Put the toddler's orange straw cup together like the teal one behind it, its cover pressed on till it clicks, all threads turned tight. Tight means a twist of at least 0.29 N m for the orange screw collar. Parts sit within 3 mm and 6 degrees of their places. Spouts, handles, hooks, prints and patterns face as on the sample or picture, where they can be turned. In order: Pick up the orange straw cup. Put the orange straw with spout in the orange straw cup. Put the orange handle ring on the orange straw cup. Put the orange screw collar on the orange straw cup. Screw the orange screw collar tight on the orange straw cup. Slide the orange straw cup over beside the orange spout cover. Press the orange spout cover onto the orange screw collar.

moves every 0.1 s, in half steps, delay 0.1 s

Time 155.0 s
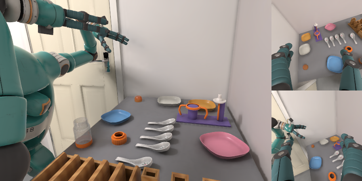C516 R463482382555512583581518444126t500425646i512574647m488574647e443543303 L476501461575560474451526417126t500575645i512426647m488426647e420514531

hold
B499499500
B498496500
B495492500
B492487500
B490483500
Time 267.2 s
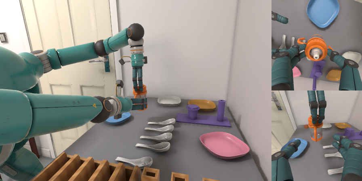C516 R493554405534525591594498466088t500447646i512551646m488552647e439515289 L501547430501600499512501599052t500535645i512465646m488465646e451504486

B499499504
hold
B500499502
B500498504
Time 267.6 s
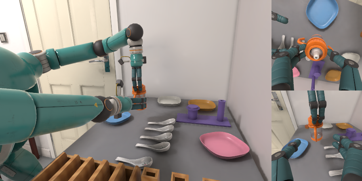C516 R493554406533525591594498467088t500447646i512551646m488552647e440515290 L500547431501600499511501599052t500535645i512465646m488465646e450504487

B499497507
B499496510
B499495512
B499494514
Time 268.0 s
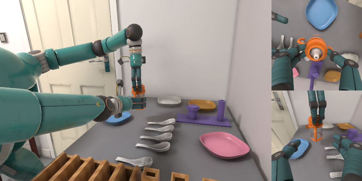C516 R493554407531525592595498469088t500447646i512551646m488552647e442515290 L499547433501600499509501600052t500535645i512465646m488465646e448504487

B498493515
B498493516
B499493516
B499493516
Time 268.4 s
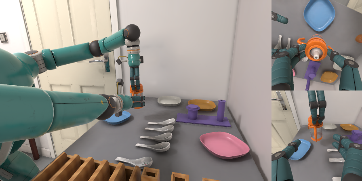C516 R491554411527525593596498473088t500447646i512551646m488552647e446515291 L497547437501600499504501600052t500535645i512465646m488465646e443504489

B498493516
B498494516
B499494514
B499495512
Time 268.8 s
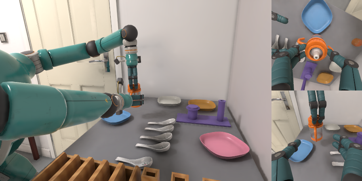C516 R489554415521525594598498478088t500447646i512551646m488552647e452515294 L493547441501600499499501600052t500535645i512465646m488465646e436504490

B499496510
B499497508
B499498506
hold
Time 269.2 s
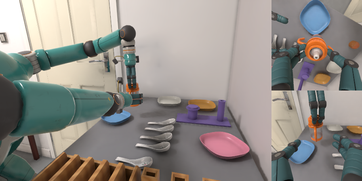C516 R489554417519525595598498481088t500447646i512551646m488552647e454515294 L492547443501600499496501600052t500535645i512465646m488465646e434504491

B500499502
B500497505
B499496509
B499495513
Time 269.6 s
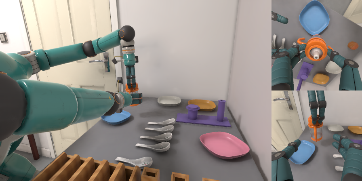C516 R488554418518525595598498482088t500447646i512551646m488552647e455515295 L491547445501600499495501600052t500535645i512465646m488465646e433504491

B499494514
B499495512
B499497508
hold
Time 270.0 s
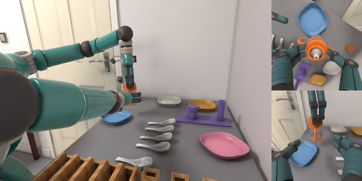C516 R487554421514525596599498486088t500447646i512551646m488552647e458515297 L489547447501600499491501600052t500535645i512465646m488465646e429504492

hold
hold
L505500504500490500500
L507500510500480500500
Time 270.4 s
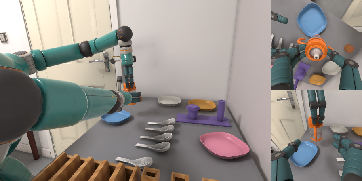C516 R487554421514525596599498486088t500447646i512551646m488552647e458515297 L488547448501600499489501599052t500535645i512465646m488465646e428504492

L509500513498472501500
L510500515498466501500
L513498516500464500500
L513498516500464500500
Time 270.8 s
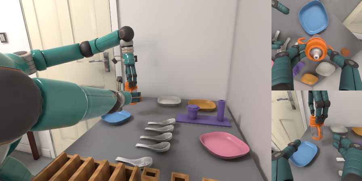C516 R487554421514525596599498486088t500447646i512551646m488552647e458515297 L490547451501600499471502596052t500535645i512465646m488465646e428504492

L513500516499464498500
L513500516499464498500
L513498516498464501500
L513498516498464501500
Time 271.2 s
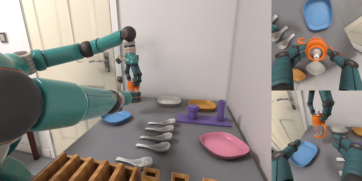C516 R487554421514525596599498486088t500447646i512551646m488552647e459515297 L493547454502600499446502584052t500535645i512465646m488465646e428504492

L513500516500464500500
L511500517499464498500e500490500
L511500517497464499500
L511498517498464501500
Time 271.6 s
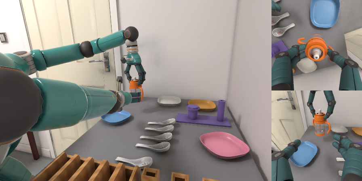C516 R487554421514525596599498486088t500447646i512551646m488552647e459515297 L496547458502600499425502566052t500535645i512465646m488465646e429504491

L512500514500466500500
L513498516500464500500
L513498516500464500500
L513498516499464498500
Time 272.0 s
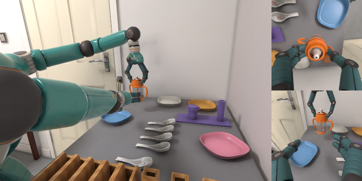C516 R487554421514525596599498486088t500447646i512551646m488552647e459515297 L499547462502600498408502539052t500535645i512465646m488465646e429503490

L513502516497464499500
L511508517498466501500
L510530515500470500500
L510554511500474500500
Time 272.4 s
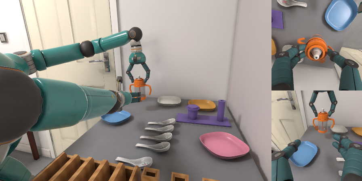C516 R487554421514525596599498486088t500447646i512551646m488552647e459515297 L501548465502600498401502517052t500535645i512465646m488465646e430504489

L505562506500486500500
L501554502
L498538501
L500524500e497506504
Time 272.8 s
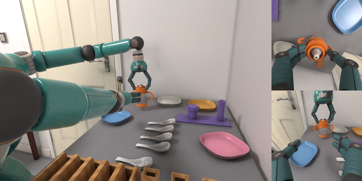C516 R487554421514525596599498486088t500447646i512551646m488552647e459515297 L502561466502600498400502505052t500535645i512465646m488465646e430511490

L500518500e499500503
L500514500
L500508500
hold
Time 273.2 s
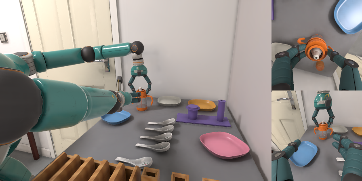C516 R487554421514525596599498486088t500447646i512551646m488552647e459515297 L502564466502600498400503505052t500535645i512465646m488465646e430511491

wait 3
L500502500t500483496i500515497m500515497
Lt500499500i500501500m500501500
Lt500501500i500499500m500499500
Lt500502500i500497500m500498500
L500500500t500503500i500497500m500497500
L500500500t500508500i500493500m500493500
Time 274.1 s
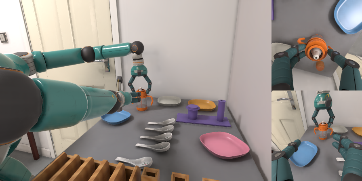C516 R487554421514525596599498486088t500447646i512551646m488552647e459515297 L502564466502600498400502505058t500537645i512462646m488463646e430511491

Lt500510500i500491500m500490500
Li500493500m500493500
hold
Li500499500
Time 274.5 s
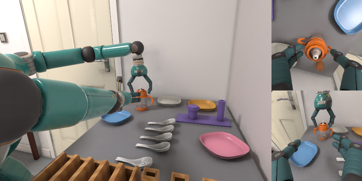C516 R487554421514525596599498486088t500447646i512551646m488552647e459515297 L502564466502600498400502505076t500547645i512454647m488454647e430511491

L500496500
L500474500
L500450500
L500430500
L500422500
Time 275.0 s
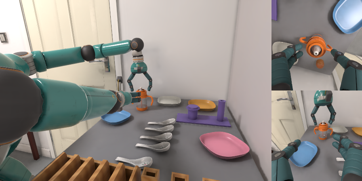C516 R487554421514525596599498486088t500447646i512551646m488552647e459515297 L502557466503600498400503505077t500547645i512454646m488454647e430507490

L499432498
L499452498500496500500
L500476500500480500500
L501492502498460501500
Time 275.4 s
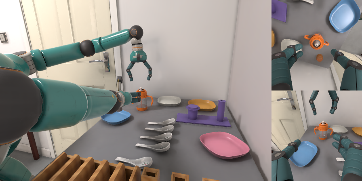C516 R487554421514525596599498486088t500447646i512551646m488552647e459515297 L502545466503600498400503504077t500547645i512454646m488454647e430502488

L500500500496434502500e500492500
L500500500496412502500
L500500500498402501500
L500500500498402501500
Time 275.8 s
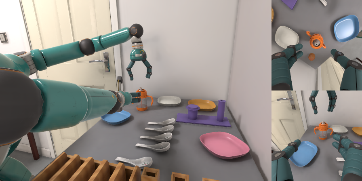C516 R487554421514525596599498486088t500447646i512551646m488552647e459516297 L502544466502600498409501458077t500547645i512454646m488454647e430501487

L500502500496402502500
L500500500496400502500
L500500500496400502500e498492501
L500500500496404500500
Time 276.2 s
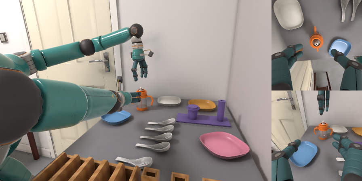C516 R487554421514525596599498486088t500447646i512551646m488552647e459516297 L502544466502600498462499407077t500547645i512454646m488454647e431502487

L500500500497424499500
L498502505498448501500t500497500i500503500m500503500
L492504524500472496500t500492500i500505500m500505500
L485508546503490489500t500497500i500503500m500503500
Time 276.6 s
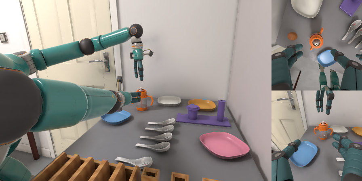C516 R487554421514525596599498486088t500447646i512551646m488552647e459515297 L502544467503600498519498402076t500547645i512454646m488454647e430501488

L477514568505498484500t500491500i500507500m500507500
L474518581506500481500t500502500i500499500m500499500
L472522586507500478500i500499500m500499500
L473528583505500479500e428508566
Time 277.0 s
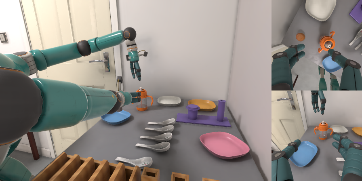C516 R487554421514525596599498486088t500447646i512551646m488552647e459515297 L498546480514599502523499403063t500540645i512460647m488460647e420503502

L474542576505500484500e433508557
L478554567506500486500i500499500
L484568551505500488500
L491572531503500492500
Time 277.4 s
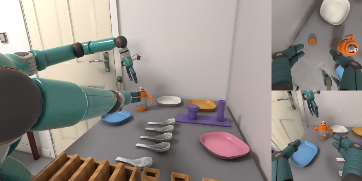C516 R487554421514525596599498486088t500447646i512551646m488552647e459515297 L493557499529596507524500403070t500544645i512458647m488458647e403507516

L496564513
L497548504
L499526498
hold
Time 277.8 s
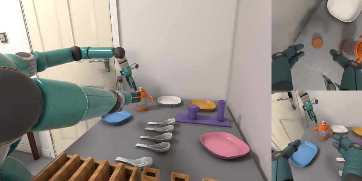C516 R487554421514525596599498486088t500447646i512551646m488552647e459515297 L492569502531595508524500403070t500544645i512457647m488458647e401511517

hold
hold
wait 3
L510528502
L518554504
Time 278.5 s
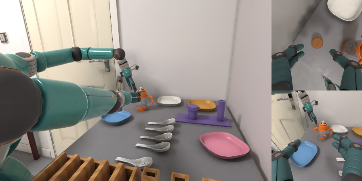C516 R487554421514525596599498486088t500447646i512551646m488552647e459515297 L492570502531595508524500403070t500544645i512457647m488458647e401511517

L519560506
L518548504
L515542503
L513536503e512514492
